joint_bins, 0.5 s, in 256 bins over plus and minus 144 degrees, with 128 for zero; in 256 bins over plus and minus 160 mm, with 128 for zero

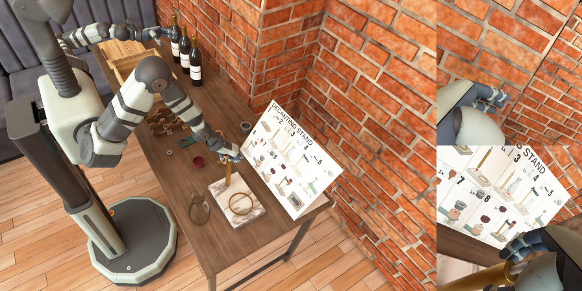R joints 145 6 0 126 19 17 23, 478 -289 217, 1 -1 -100, 88 -47 2, 33, tips 13 16 104, 20 62 105, 6 62 105, -9 34 55. L joints 141 103 51 130 23 5 -7, 485 271 421, 44 -88 -18, -90 -44 -2, 81, tips 13 10 103, 18 -89 104, 3 -89 105, -11 -90 102. Torso joints 823. Base. Camera 120 -833 1112, 31 54 -78, 88 -48 1

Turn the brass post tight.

130 144 116 121 98 113 66 107 128 128 128 128 128 128 128 128 128 128 128 128 128 128 128 128 128 128 128 255 128 128 128 128 128 128 128 128 128 128 128 128 128 128 128 128
